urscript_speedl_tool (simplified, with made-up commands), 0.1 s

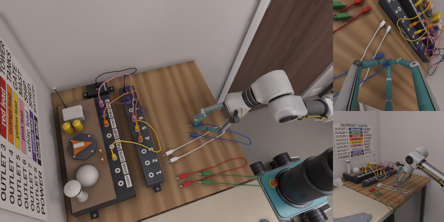R 146 756 397, -63 77 -2, -41 -32 85, 6, tips 0 -12 199, 4 2 198, -9 7 199. Base. Camera 802, 4 86 51, 100 -5 0

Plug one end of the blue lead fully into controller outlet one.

speedl(in_tool([0.000, 0.000, 0.000, 0.00, 0.00, 0.00]), a=5)
rq_move(255)
set_thumb([0.000, 0.000, 0.000])
set_index([-0.010, -0.004, -0.004])
set_middle([0.000, 0.000, 0.000])
set_base([0.000, 0.000, 0.00])
